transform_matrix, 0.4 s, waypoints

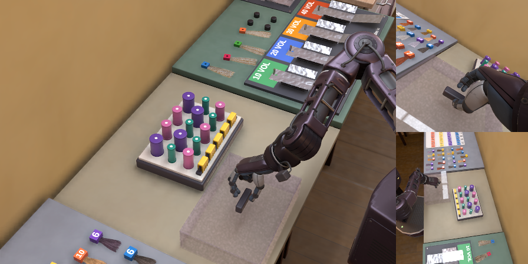R 388 73 100, -9 24 -97, 95 32 0, 25, tips 12 21 104, 20 59 105, 6 58 105, -8 34 56, -18 33 50. Base. Camera -85 672 1049, 52 -49 -70, -69 -72 -1
matrix: -0.312 0.946 -0.086 0.388 0.915 0.324 0.241 0.073 0.256 -0.004 -0.967 0.100; gripper: 0.025; thumb: 0.012 0.021 0.104; index: 0.020 0.059 0.105; middle: 0.006 0.058 0.105; ring: -0.008 0.034 0.056; little: -0.018 0.033 0.050
base: 0.000 0.000 0.000

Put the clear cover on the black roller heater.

matrix: -0.312 0.946 -0.087 0.388 0.915 0.324 0.241 0.073 0.256 -0.004 -0.967 0.086; gripper: 0.013; thumb: 0.013 0.027 0.104; index: 0.020 0.052 0.105; middle: 0.006 0.050 0.105; ring: -0.009 0.033 0.055
